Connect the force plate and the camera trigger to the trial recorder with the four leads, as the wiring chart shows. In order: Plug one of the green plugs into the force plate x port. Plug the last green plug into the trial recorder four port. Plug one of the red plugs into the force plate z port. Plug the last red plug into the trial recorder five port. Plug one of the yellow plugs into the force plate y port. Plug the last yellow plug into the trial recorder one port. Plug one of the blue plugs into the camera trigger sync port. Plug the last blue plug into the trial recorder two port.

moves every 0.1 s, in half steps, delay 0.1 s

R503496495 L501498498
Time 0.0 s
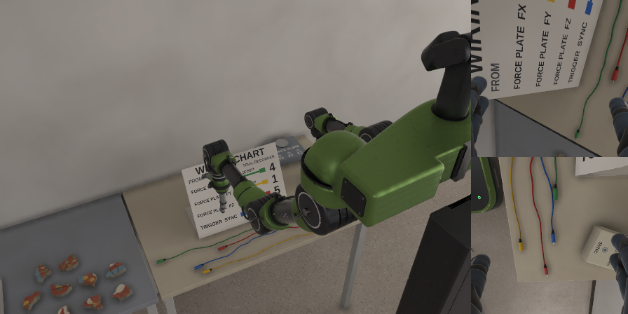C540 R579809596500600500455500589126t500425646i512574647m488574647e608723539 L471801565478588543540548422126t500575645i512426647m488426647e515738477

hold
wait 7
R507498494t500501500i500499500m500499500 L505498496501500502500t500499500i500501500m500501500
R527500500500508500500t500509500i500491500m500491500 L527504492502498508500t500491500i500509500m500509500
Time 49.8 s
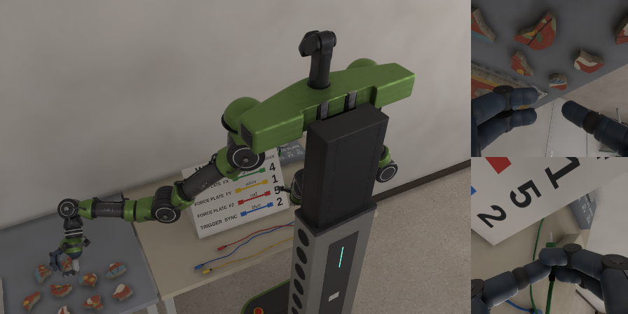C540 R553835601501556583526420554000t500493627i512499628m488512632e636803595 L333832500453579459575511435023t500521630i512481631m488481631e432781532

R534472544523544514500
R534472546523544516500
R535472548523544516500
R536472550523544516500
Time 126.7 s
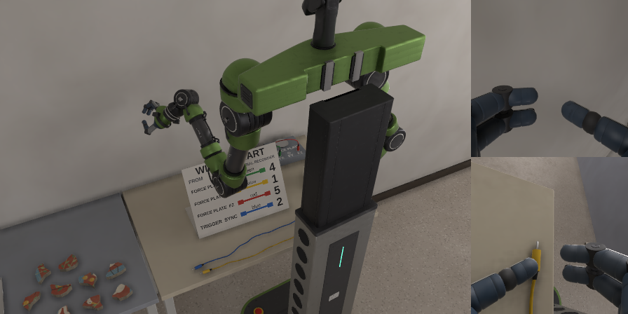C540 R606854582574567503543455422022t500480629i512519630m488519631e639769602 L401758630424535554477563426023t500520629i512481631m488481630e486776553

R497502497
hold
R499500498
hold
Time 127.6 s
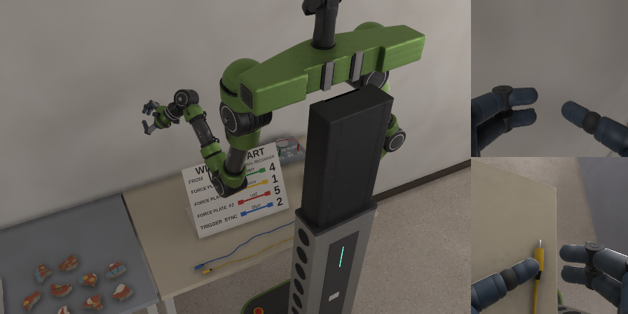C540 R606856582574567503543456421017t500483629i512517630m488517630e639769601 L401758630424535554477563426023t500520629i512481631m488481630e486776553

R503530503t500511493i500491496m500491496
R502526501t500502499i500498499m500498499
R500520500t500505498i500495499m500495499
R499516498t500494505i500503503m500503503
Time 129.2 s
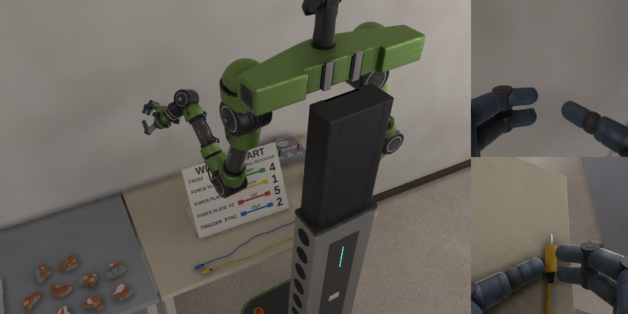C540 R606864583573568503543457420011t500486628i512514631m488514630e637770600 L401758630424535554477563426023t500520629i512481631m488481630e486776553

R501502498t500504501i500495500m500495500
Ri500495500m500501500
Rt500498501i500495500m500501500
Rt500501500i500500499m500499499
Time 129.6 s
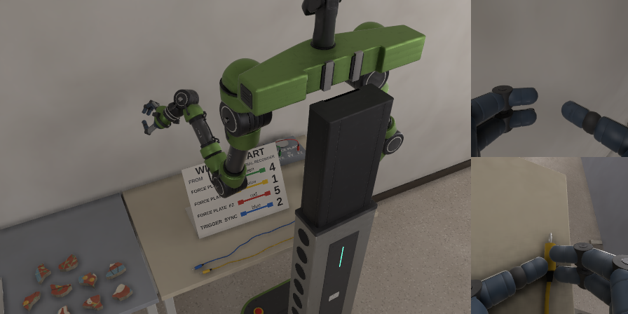C540 R606864583573568503543457421003t500490629i512507631m488512631e637770600 L401758630424535554477563426023t500520629i512481631m488481630e486776553

R502500499500502500500t500507495i500496496m500492496
Rt500514490i500491494m500487493
Rt500515489i500490494m500486492
Rt500510494i500495498m500487493
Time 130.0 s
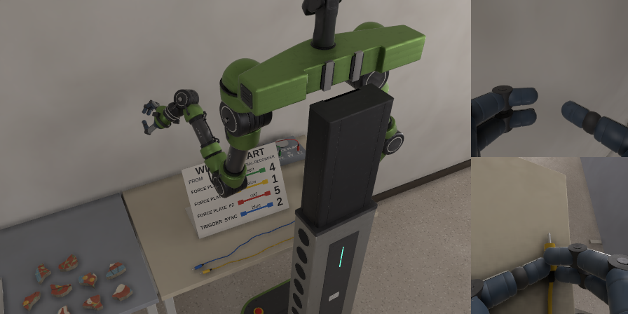C540 R606864583573568502543457420000t500492627i512502627m488512631e637770599 L401758630424535554477563426023t500520629i512481631m488481630e486776553

Rt500506497i500500501m500488494
Ri500501501m500489494
Rt500506497
Rt500507496i500499499m500489494
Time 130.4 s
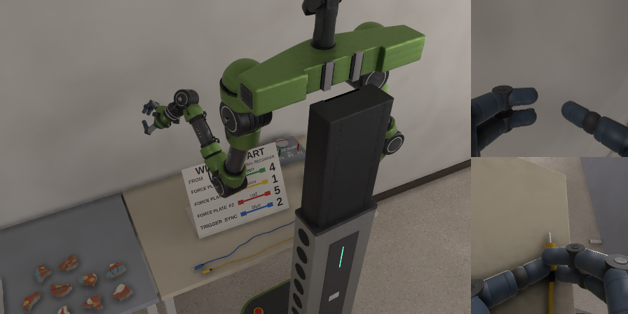C540 R606864583573568502542457420000t500492628i512502628m488512631e637770599 L401758630424535554477563426023t500520629i512481631m488481630e486776553

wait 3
R499498498
R499492498
R499486498
R501480498
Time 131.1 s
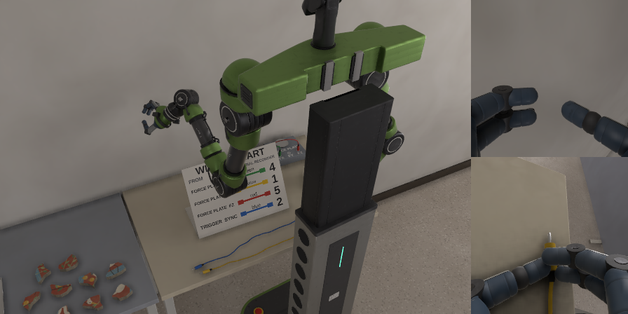C540 R606864583573568502542457420000t500492628i512502627m488512631e637770599 L401758630424535554477563426023t500520629i512481631m488481630e486776553

R501474498
R501470498
R499466498t500506497m500488493
R502466499
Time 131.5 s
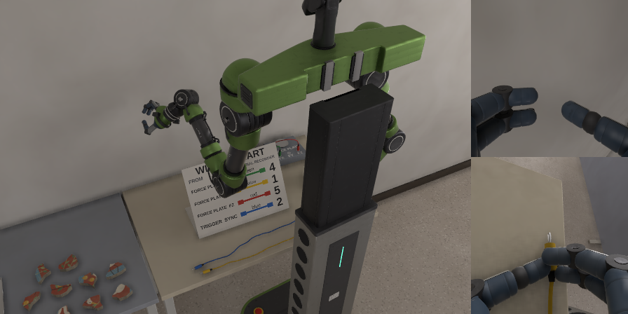C540 R606859583573568502543457420000t500492628i512502627m488512631e639769601 L401758630424535554477563426023t500520629i512481631m488481630e486776553

R502466499
R501474498
hold
R499492498
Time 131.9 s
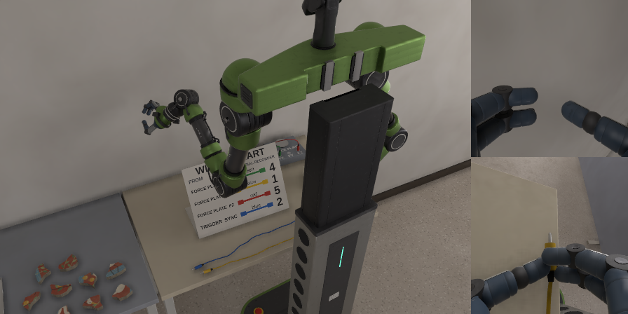C540 R606854583573568502543457420000t500492628i512502627m488511631e641768601 L401758630424535554477563426023t500520629i512481631m488481630e486776553

hold
hold
hold
R503488516508502500500
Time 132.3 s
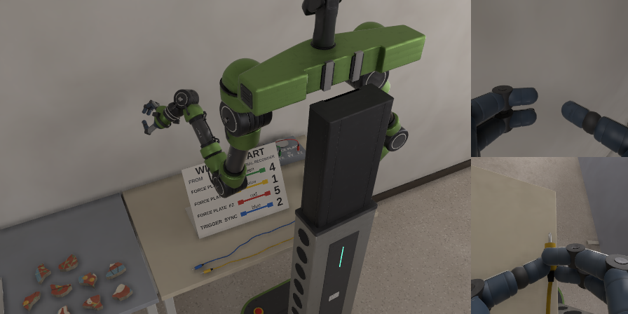C540 R606854583573568502542457420000t500492628i512502627m488511631e641768601 L401758630424535554477563426023t500520629i512481631m488481630e486776553

R504474536519506501500
R508460562532510501500
R509450579540514501500
R509448587547514503500t500509496i500497499m500486492
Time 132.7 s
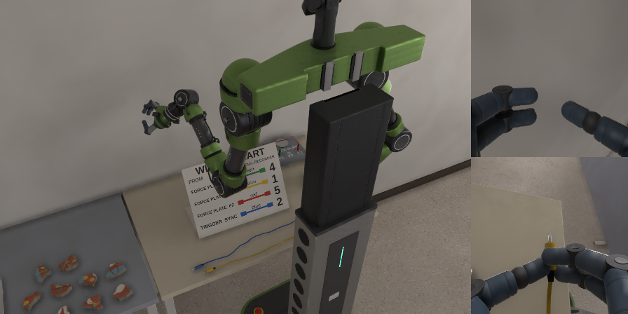C540 R607849592573568508539468414000t500492629i512502627m488511631e646767597 L401758630424535554477563426023t500520629i512481631m488481630e486776553

R506448590549512504500t500510494i500496498m500485491
R502454591552508506500t500512492i500495497m500483489
R495458591550506508500t500514490i500494496m500482488
R490462593551502510500t500515488i500493495m500480486
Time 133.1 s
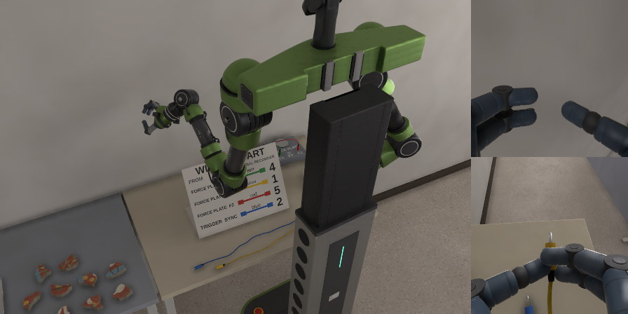C540 R607841606572567521533493406000t500493629i512500627m488512632e650765586 L401758630424535554477563426023t500520629i512481631m488481630e486776553

R485466592551500510500t500516488i500493495
R481470593551496512500i500492495m500479485
R475472593551494512500i500493495
R469474594550490514500
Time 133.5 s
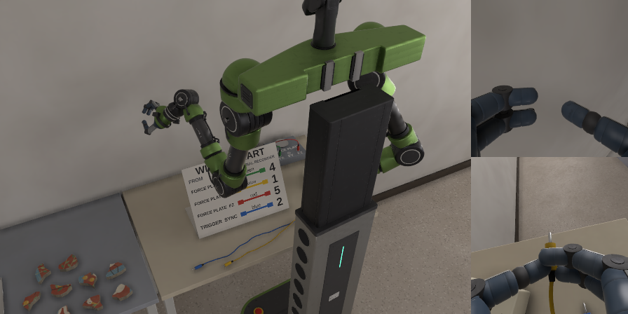C540 R605837619568564535533517407000t500493628i512499627m488512632e650766577 L401758630424535554477563426023t500520629i512481631m488481630e486776553

R463474594549486517500
R457476594547482518500
R448476592545480520500
R439476591540476524500
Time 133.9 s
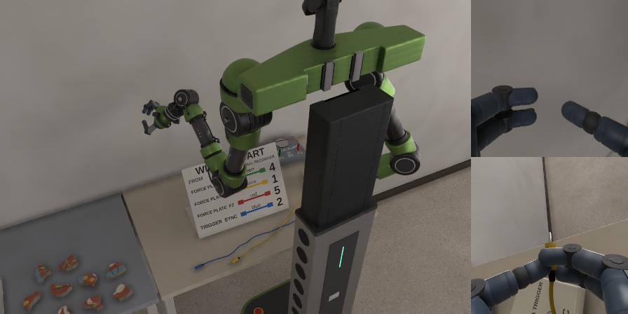C540 R598832637559557558536546418000t500493628i512499627m488512632e643768565 L401758630424535554477563426023t500520629i512481631m488481630e486776553

R432476589537472527500
R427478586530468531500
R424482581524466533500
R420486576516466535500
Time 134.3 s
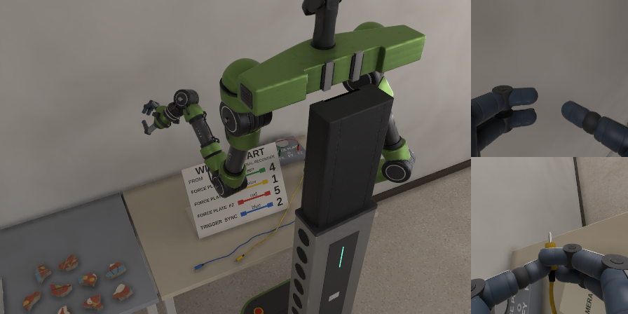C540 R588829650543553573538563432000t500493628i512499627m488512632e638770560 L401758630424535554477563426023t500520629i512481631m488481630e486776553

R416488570511466536500t500516489m500478484
R415490565503466539500
R415492558497466540500
R418494553490468543500
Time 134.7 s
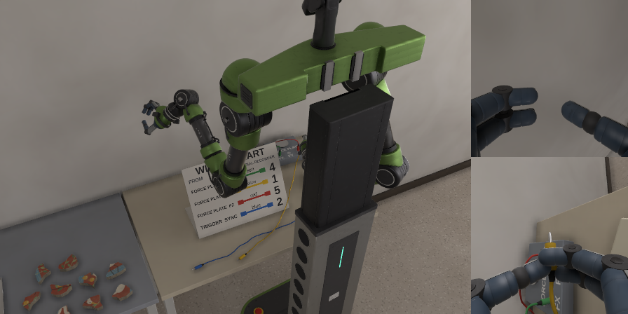C540 R575827661519555581536573442000t500493628i512499627m488512632e630772555 L401758630424535554477563426023t500520629i512481631m488481630e486776553

R423498550485470542500
R429500548481474541500
R436504544476476540500
R443504542474478539500
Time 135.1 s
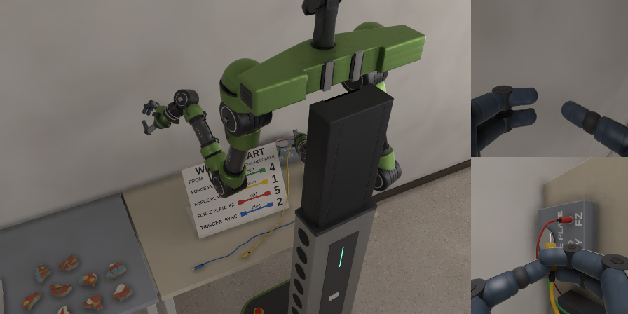C540 R561828670491564576527575440000t500493628i512499627m488512632e620774553 L401758630424535554477563426023t500520629i512481631m488481630e486776553

R452506541470480538500
R461508538466482535500
R470510538466484535500
R479510535466484533500
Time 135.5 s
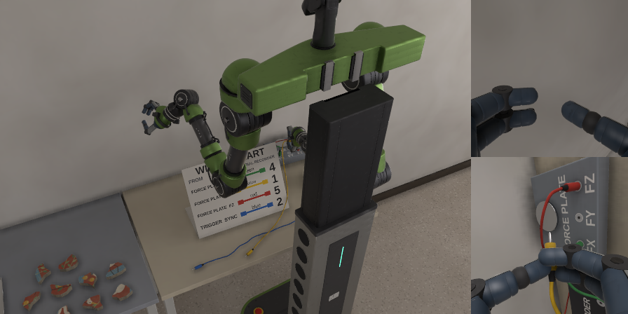C540 R553829676470572562519569430000t500493628i512499627m488512632e612776556 L401758630424535554477563426023t500520629i512481631m488481630e486776553

R487512533463486532500t500514491
R496514528461488530500t500515491
R503516524459492531500t500512494i500496497m500480486
R512518519458494529500t500508497i500499499m500483488
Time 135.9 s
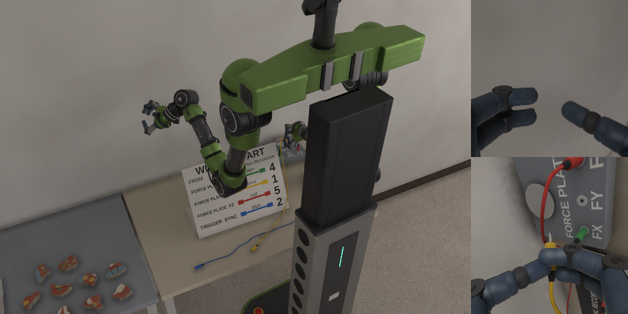C540 R550832681453577544514556418000t500493629i512499627m488512632e605778562 L401758630424535554477563426023t500520629i512481631m488481630e486776553

R515518516458496527500t500505498i500501500m500485490
R519518513458496527500
R520518511456496528500t500507496i500499498m500484489
R521518506456498528500t500507497i500499499m500485490
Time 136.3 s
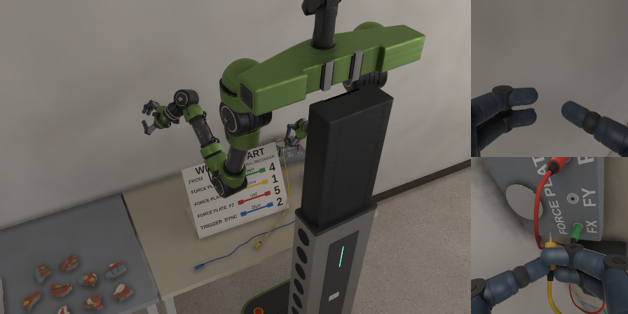C540 R552835683442577528509540409000t500492630i512501628m488511632e602780567 L401758630424535554477563426023t500520629i512481631m488481630e486776553

R522518504457498525500t500507496i500498498m500485489
R521518500459500523500t500506497i500499499m500485490
R518516499463500521500
R516514497468502518500
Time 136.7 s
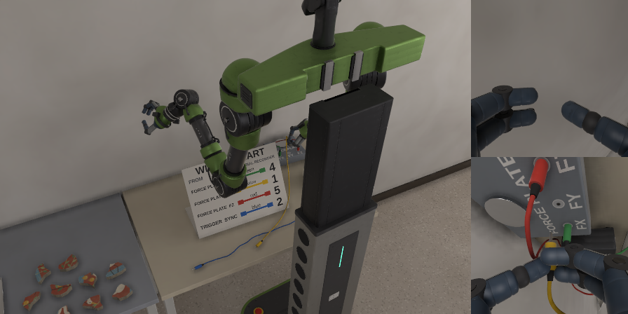C540 R555838683431572509506518402000t500492630i512501628m488511632e599780576 L401758630424535554477563426023t500520629i512481631m488481630e486776553

R512510499477500513500t500510493i500498499m500489495
R508506498486500508500
R504502499493500504500
hold
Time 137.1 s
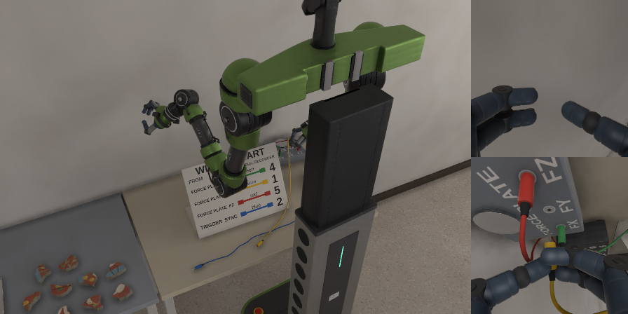C540 R557839683426567500505506400000t500493629i512501628m488512633e599781582 L401758630424535554477563426023t500520629i512481631m488481630e486776553

hold
hold
R502504499496502501500
R502512499494506502500
R502518499492508502500
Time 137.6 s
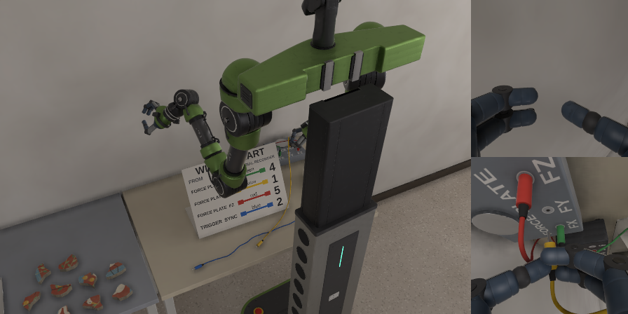C540 R557839683426567500504505400000t500493629i512501628m488512633e599781582 L401758630424535554477563426023t500520629i512481631m488481630e486776553

R502522499492508502500
R502520499492508502500
R502518499
R502514499
